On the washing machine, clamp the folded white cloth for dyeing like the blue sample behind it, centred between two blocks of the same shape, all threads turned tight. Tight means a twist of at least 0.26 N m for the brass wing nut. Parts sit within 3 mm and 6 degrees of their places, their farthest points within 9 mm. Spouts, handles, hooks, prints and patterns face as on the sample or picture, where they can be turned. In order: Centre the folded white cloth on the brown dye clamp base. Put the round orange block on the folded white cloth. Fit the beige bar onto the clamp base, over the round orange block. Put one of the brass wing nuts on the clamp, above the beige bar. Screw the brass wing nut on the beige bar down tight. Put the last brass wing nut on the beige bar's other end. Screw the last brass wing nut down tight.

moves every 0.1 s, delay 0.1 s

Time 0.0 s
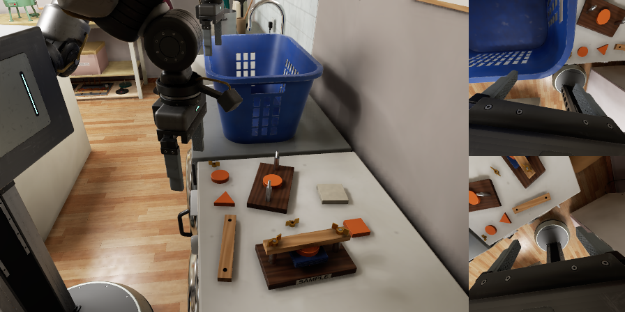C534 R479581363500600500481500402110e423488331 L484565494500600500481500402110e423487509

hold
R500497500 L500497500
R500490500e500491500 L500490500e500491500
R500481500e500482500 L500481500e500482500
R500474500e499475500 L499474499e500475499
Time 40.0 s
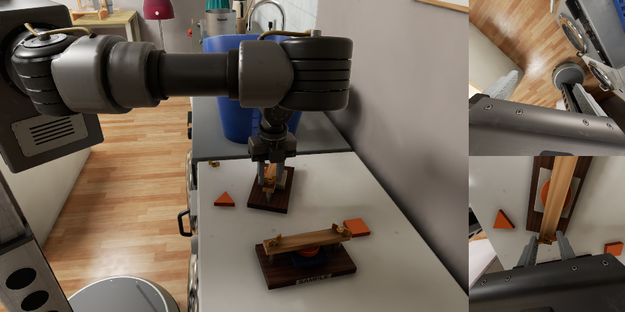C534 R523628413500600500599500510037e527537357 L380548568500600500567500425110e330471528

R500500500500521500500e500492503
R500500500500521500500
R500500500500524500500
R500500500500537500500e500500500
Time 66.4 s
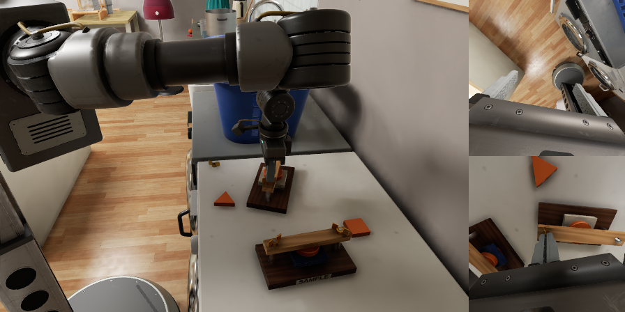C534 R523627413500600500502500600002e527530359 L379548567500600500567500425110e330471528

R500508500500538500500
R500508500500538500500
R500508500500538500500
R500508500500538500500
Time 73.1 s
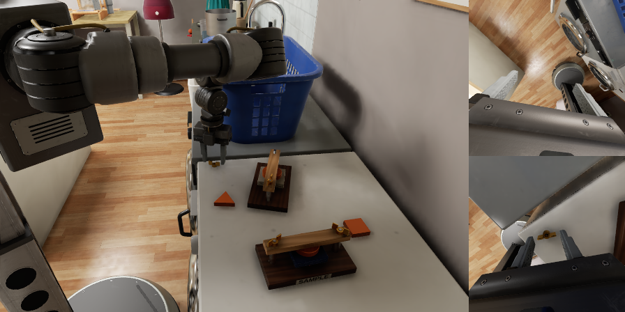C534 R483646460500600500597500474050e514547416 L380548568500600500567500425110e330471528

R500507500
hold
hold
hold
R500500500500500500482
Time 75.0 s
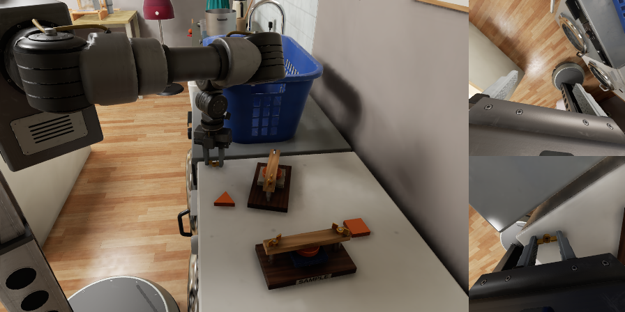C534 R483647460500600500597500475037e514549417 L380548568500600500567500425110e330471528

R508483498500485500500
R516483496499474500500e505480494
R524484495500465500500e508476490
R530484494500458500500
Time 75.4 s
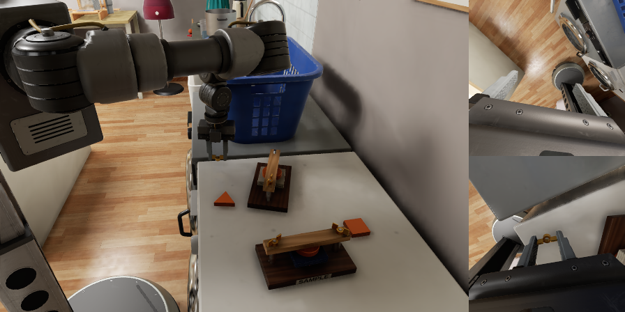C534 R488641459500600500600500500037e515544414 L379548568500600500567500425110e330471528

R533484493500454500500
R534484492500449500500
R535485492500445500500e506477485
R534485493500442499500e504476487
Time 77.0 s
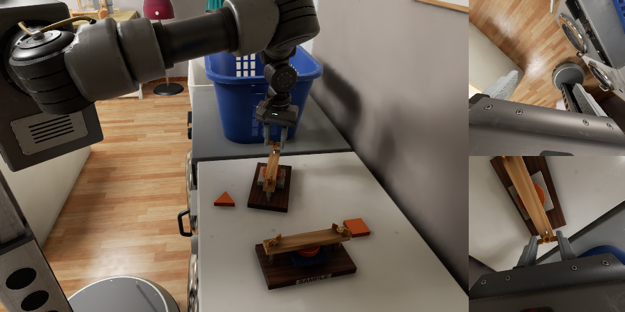C534 R530625449500600500405500531037e522524396 L380548568500600500567500425110e330471528

R501502500500492500500
R500500500
hold
hold
hold
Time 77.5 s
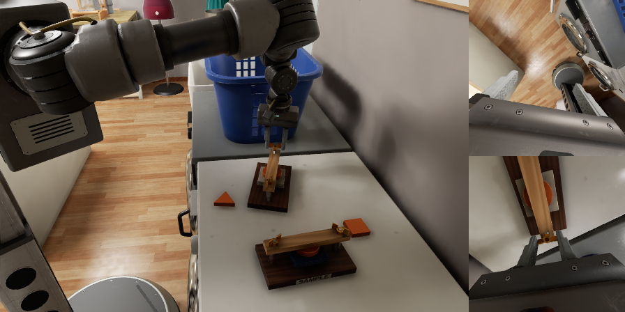C534 R530625449500600500402500520037e523526396 L380548568500600500567500425110e330471528

hold
R500502500
R500504500
R500506500
R500506500
R500505500
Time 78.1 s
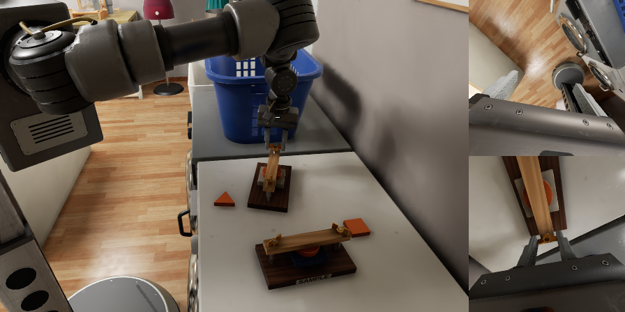C534 R530627449500600500402500520037e523527396 L380548568500600500567500425110e330471528

R500505500
R500503500500499500500
R500500500500500500500
hold
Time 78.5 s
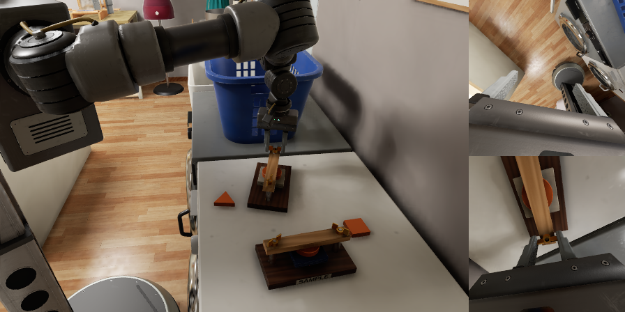C534 R530628449500600500402500520037e523528397 L379548568500600500567500425110e330471528

hold
hold
hold
hold
R500500500500522500500
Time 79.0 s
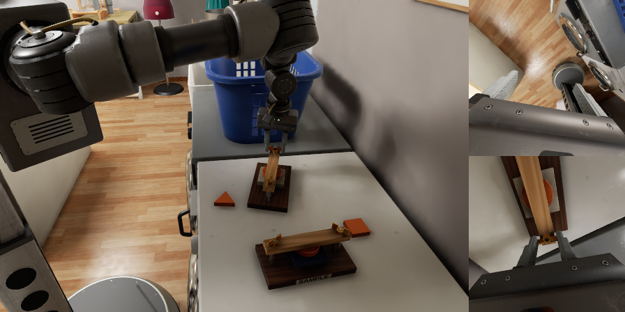C534 R530628449500600500402500520037e523528397 L380548568500600500567500425110e330471528

R500500500500545500500
R500500499500558500500
R500500499500559500500
R500500500500560500500
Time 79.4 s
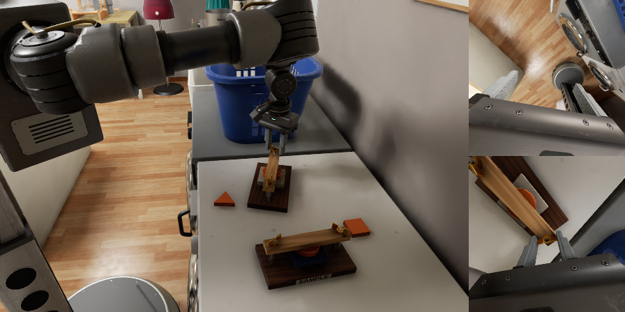C534 R530628449500600500429500570037e523531395 L380548568500600500567500425110e330471528

R500500500500560500500e501508498
R500500500500560500500
R500500500500560500500e501502498
R500500500500560500500
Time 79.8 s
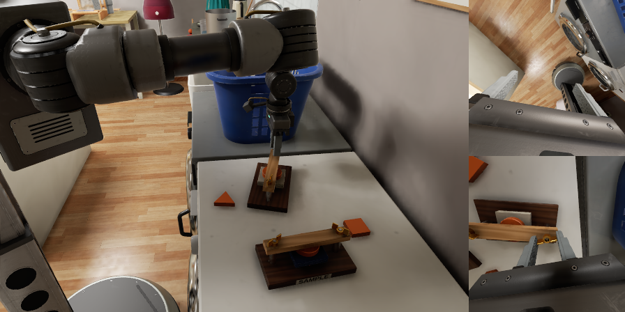C534 R531628449500600500502500600037e524535394 L380548568500600500567500425110e330471528

R500500500500560500500e501500499
R500500499500560500500e500499500
R500500499500560500500
R499500500500559500500e501500499
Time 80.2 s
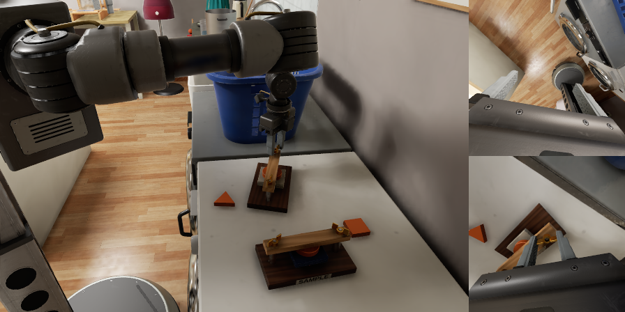C534 R531628449500600500574500567037e524536394 L380548568500600500567500425110e330471528

R499500500500560500500e501499499
R499500500500559500500e500495501
R499500500500559501500
R500500500500560500500e501499499
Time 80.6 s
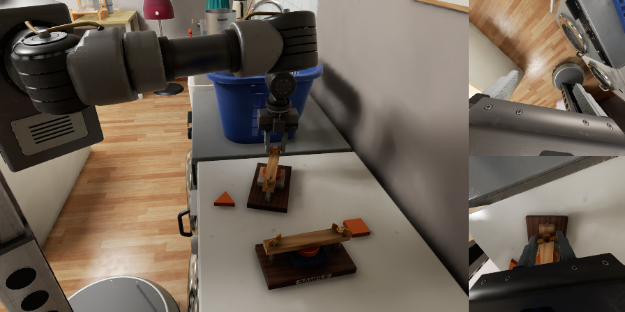C534 R530628449500600500598500482037e524536394 L380548568500600500567500425110e330471528

R500500500500558500500
R500500500500545501500e501500499
R500500500500530501500
R500500500500522500500
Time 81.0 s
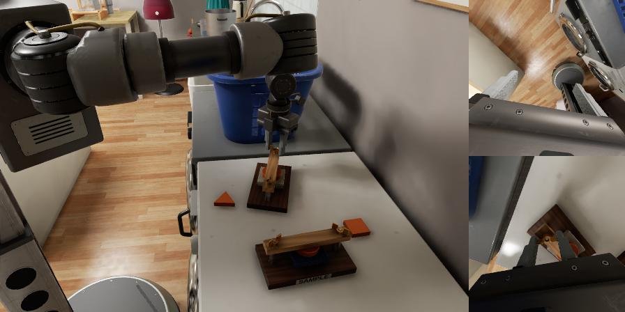C534 R531628449500600500572500430037e524536394 L380548568500600500567500425110e330471528

R499500500500520500500
R499500500500520501500
R500500500500519500500
R500500500500512500500
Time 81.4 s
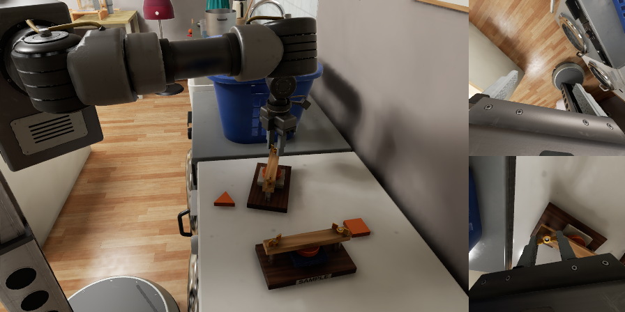C534 R531629449500600500550500413037e524538394 L380548568500600500567500425110e330471528

hold
hold
R500500500500500500510
R500500500500500500509
hold
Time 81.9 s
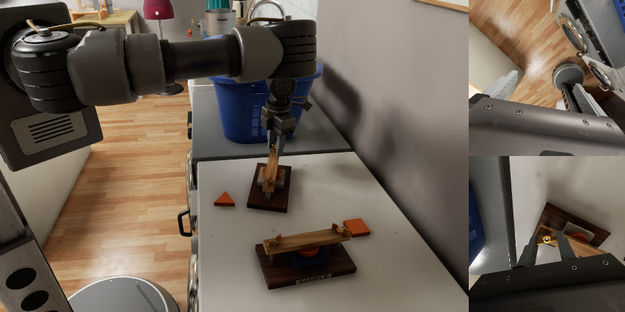C534 R531629449500600500543500410037e524538393 L380548568500600500567500425110e330471528

hold
R499499500500496500500
R500495500500477500500
R500491500501455500500
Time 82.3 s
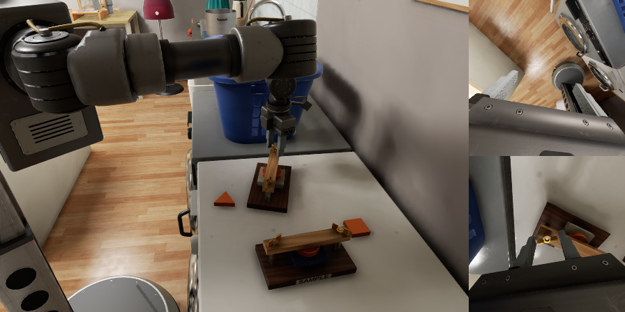C534 R530628449500600500547500412046e524538393 L380548568500600500567500425110e330471528

R500492500501441500500e499483500
R500496500500438500500e498485504
R500499500500437500500e498486504
R500499500500438500500
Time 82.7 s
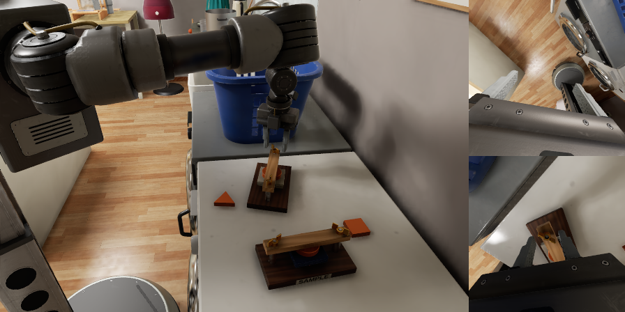C534 R530626450500600500595500470046e524533394 L380548568500600500567500425110e330471528

R500500500500438500500
R500500500500437499500
R500499500500437499500e497486504
R500500500500438500500
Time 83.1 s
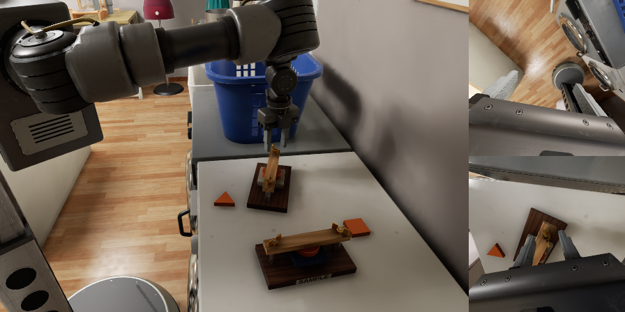C534 R531626450500600500585500552046e523529395 L380548568500600500567500425110e330471528

R500499500500438500500e498493503
R500500500500438500500e500500500
R500500500500437500500
R500500499500437500500e501502498
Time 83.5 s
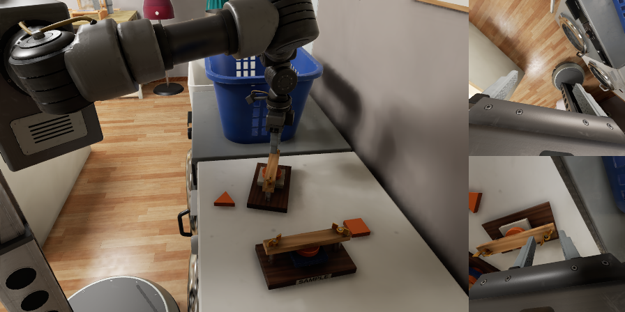C534 R531626450500600500507500600046e522526397 L380548568500600500567500425110e330471528

R500499500500438500500
R500500499500438500500e501502498
R500500500500438500500
R500500500500438500500e501502498
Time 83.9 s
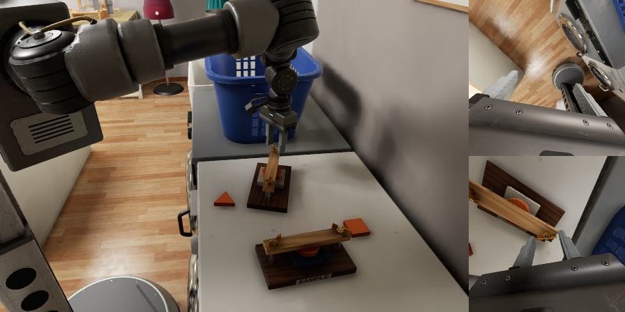C534 R531626449500600500438500578046e522526397 L380548568500600500567500425110e330471528

R500500500500437500500
R500500499500441500460e501503498
R500500500500461500460
R500500500500483500460
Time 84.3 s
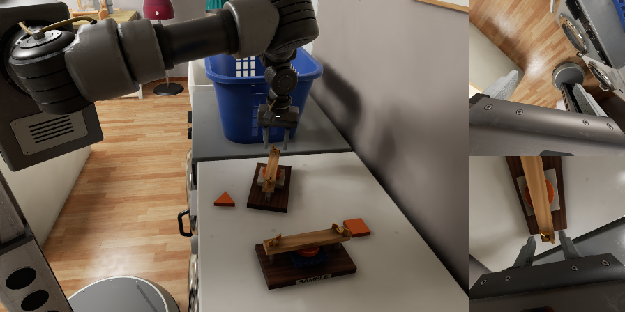C534 R530626449500600500400500509040e522526397 L380549568500600500567500425110e330471528

R500500500500497500467
hold
hold
R500500500501504500500
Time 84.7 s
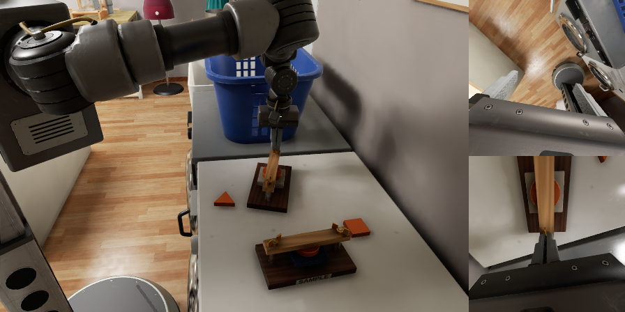C534 R531626449500600500400500502002e522526397 L380548568500600500567500425110e330471528

R500500500501524500500
R500500500500547500500
R500500500500561500500
R500500500500563500500
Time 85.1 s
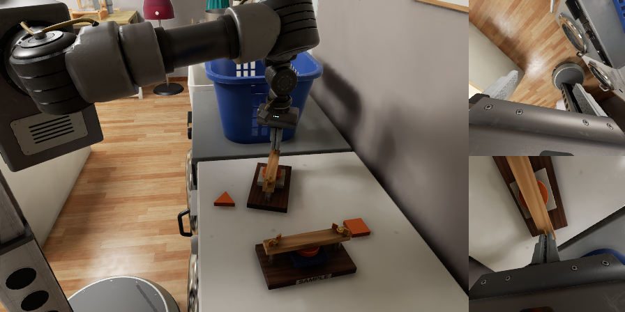C534 R531626449500600500409500542002e523528396 L380548568500600500567500425110e330471528

R499500500500564500500
R499500500500564500500
R500500500500564500500e501502498
R500500500500564500500
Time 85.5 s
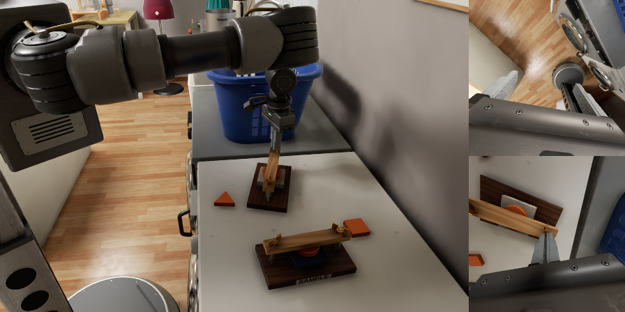C534 R531626449500600500473500596002e524534394 L380548568500600500567500425110e330471528

R500500500500564500500e500497500
R500500500500564500500e500500500
R500500500500565500500e500496500
R500500500500564500500
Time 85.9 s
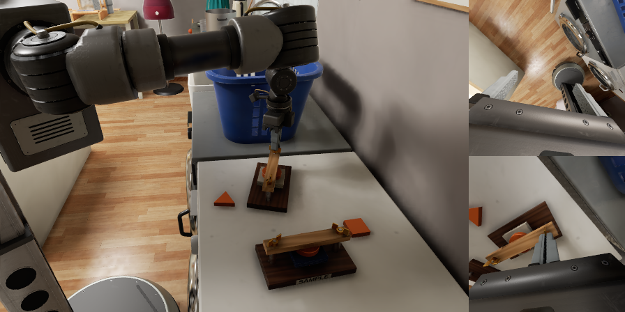C534 R531626449500600500556500583002e524534394 L380548568500600500567500425110e330471528

R500500500500563500500e500500500
R500500500500564500500e500500500
R500500500500565500500e500498500
R500500500500565500500e500500500
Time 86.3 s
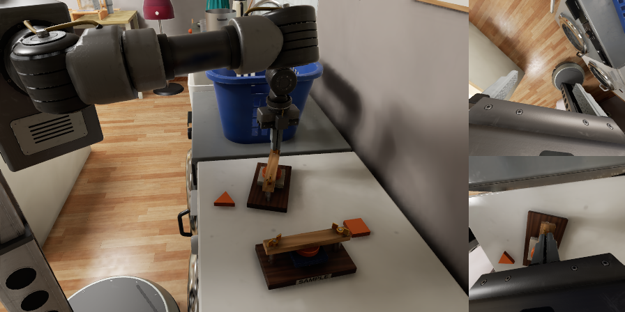C534 R531626449500600500599500511002e524534394 L380548568500600500567500425110e330471528

R500500500500564500500e500500500
R500500500500564500500e500500500
R500500500500564500500
R500500500500559500500
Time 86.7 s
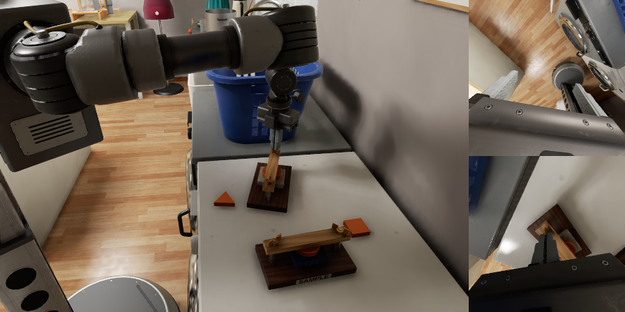C534 R531626449500600500572500431002e524534394 L380548568500600500567500425110e330471528

R500500500500540500500e502505497
hold
R500500500500504500500
hold
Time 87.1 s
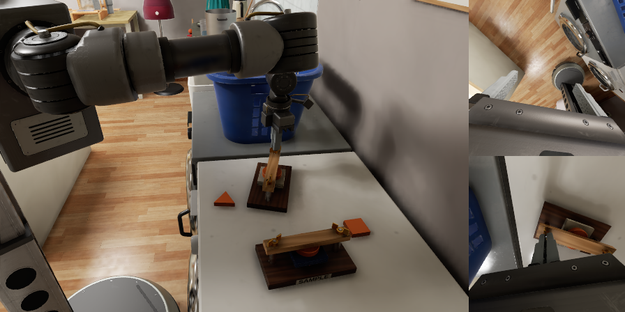C534 R531626450500600500534500406002e524536393 L380548568500600500567500425110e330471528

hold
R499500500500500500540
R499500500500500500540
R500500500500499500540
R500500500500499500531
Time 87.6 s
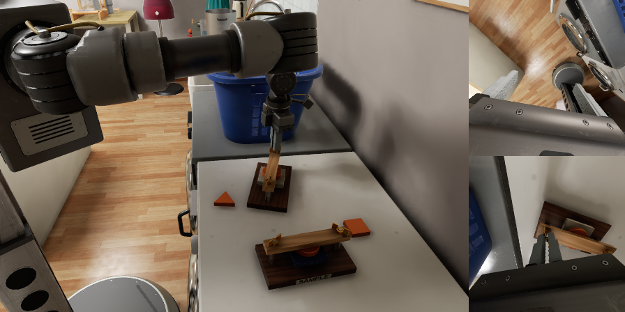C534 R530626450500600500533500406015e524536393 L380548568500600500567500425110e330471528

R500500499500500500500
hold
R500500500500487500500
R501499500500463500500
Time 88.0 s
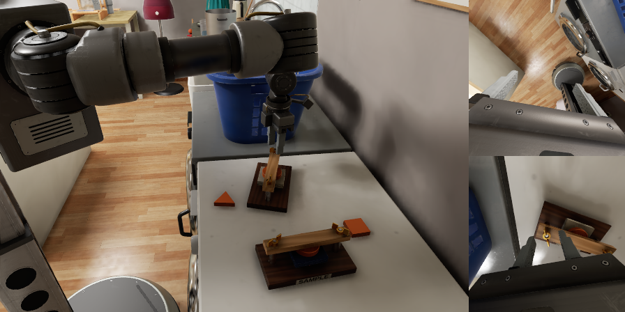C534 R531626449500600500533500406046e524536393 L380548568500600500567500425110e330471528

R501499500500444500500
R500499500500437500500e498488504
R500500500500435500500
R500500500500434500500e497484505
